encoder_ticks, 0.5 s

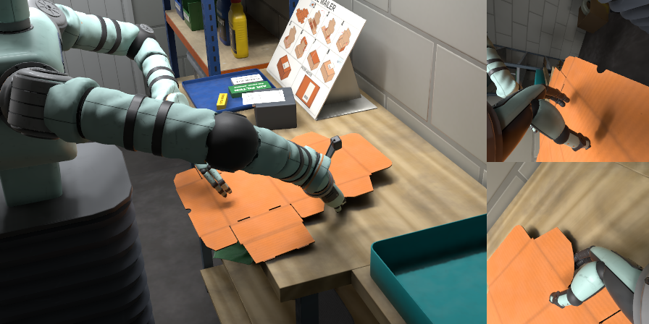R joints 73 47 -100 76 108 -16 120, 581 -114 902, 20 92 -33, 44 -39 -81, 50, tips 12 8 104, 18 70 105, 4 69 106. L joints 57 45 -86 119 31 -47 24, 370 14 890, 48 -3 -88, 0 100 -3, 70, tips 13 2 104, 18 -80 106, 4 -80 105. Torso joints 327. Base. Camera 106 -1246 1659, 22 85 -49, 96 -29 -7
2883,2582,906,2913,3277,1871,3411,50,12,8,104,18,70,105,4,69,106,2695,2557,1066,3404,2397,1517,2324,70,13,2,104,18,-80,106,4,-80,105,327,0,0,2048

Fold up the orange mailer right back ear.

3021,2585,677,3000,3247,2116,3360,52,12,8,104,18,70,106,3,73,105,2585,2515,1135,3297,2117,1574,2288,70,13,2,104,18,-81,106,4,-80,105,327,0,0,2048
